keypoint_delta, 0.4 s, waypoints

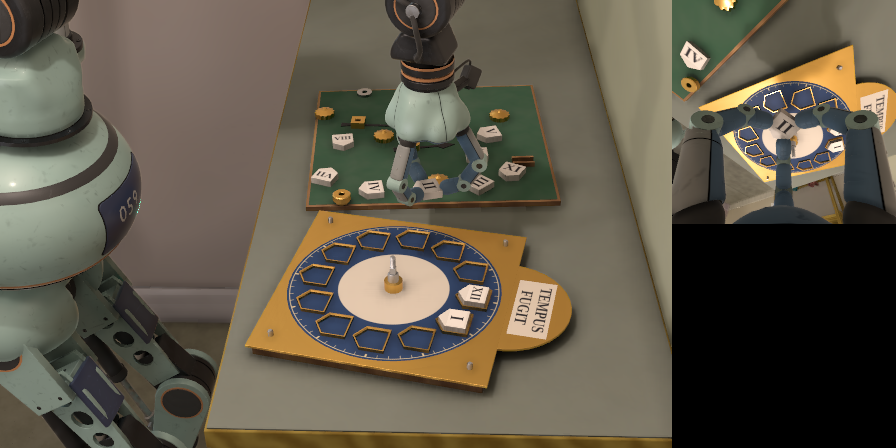R 72 687 1037, 0 100 1, 37 1 -93, 27, tips 0 -22 132, 19 11 132, -19 10 132. Base. Camera 781, -3 57 82, 100 5 0

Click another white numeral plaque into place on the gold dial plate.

R481527359519500488481500512t500506497i488496493m510496494 B500500500
